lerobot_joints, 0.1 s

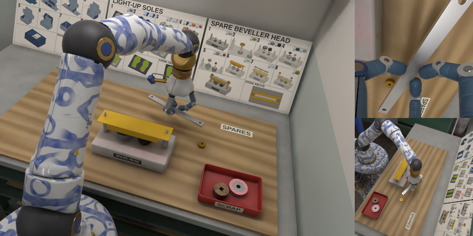R joints -7 35 -32 83 20 66 -9, 564 -130 99, 2 0 -100, 95 -32 2, 18, tips 0 -20 132, 12 10 130, -11 10 130. Torso joints 487. Base. Camera -146 -237 721, 73 10 -67, 25 -96 13
{"j1.pos": -6.8, "j2.pos": 35.0, "j3.pos": -32.0, "j4.pos": 83.5, "j5.pos": 19.6, "j6.pos": 66.1, "j7.pos": -9.4, "grip.pos": 13, "thumb_x.pos": 0.0, "thumb_y.pos": -20.2, "thumb_z.pos": 131.9, "index_x.pos": 12.1, "index_y.pos": 9.7, "index_z.pos": 129.5, "middle_x.pos": -11.5, "middle_y.pos": 9.5, "middle_z.pos": 130.0, "t1.pos": 487.5, "forward.pos": 0.0, "left.pos": 0.0, "turn_left.pos": 0.0}

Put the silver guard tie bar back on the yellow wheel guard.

{"j1.pos": -11.4, "j2.pos": 26.0, "j3.pos": -31.6, "j4.pos": 92.4, "j5.pos": 15.1, "j6.pos": 65.5, "j7.pos": -13.0, "grip.pos": 2, "thumb_x.pos": 0.0, "thumb_y.pos": -11.4, "thumb_z.pos": 127.0, "index_x.pos": 10.6, "index_y.pos": 2.2, "index_z.pos": 127.0, "middle_x.pos": -10.0, "middle_y.pos": 1.6, "middle_z.pos": 126.9, "t1.pos": 487.5, "forward.pos": 0.0, "left.pos": 0.0, "turn_left.pos": 0.0}
